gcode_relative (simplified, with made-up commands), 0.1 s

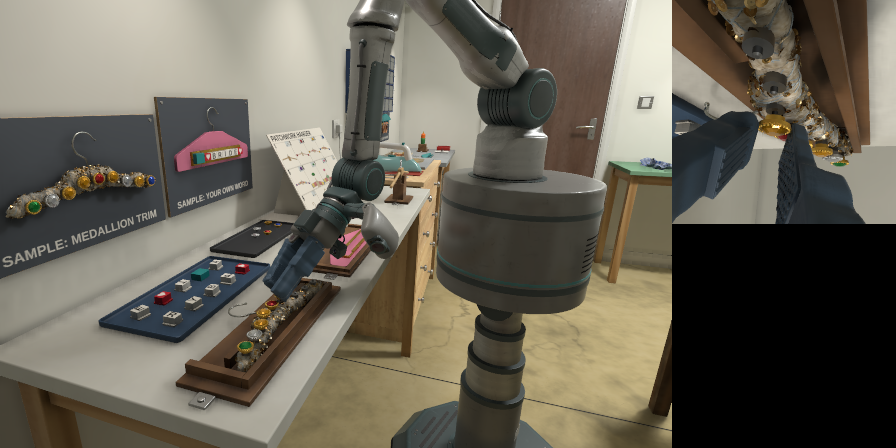R 186 581 59, 5 76 -64, -97 19 15, 19. Base. Camera -269 975 350, 62 -73 -29, -76 -65 0

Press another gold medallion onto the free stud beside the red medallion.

G91 G1 X0.1 Y0.0 Z-3.4 A0.0 B0.0 C0.0 S0.0
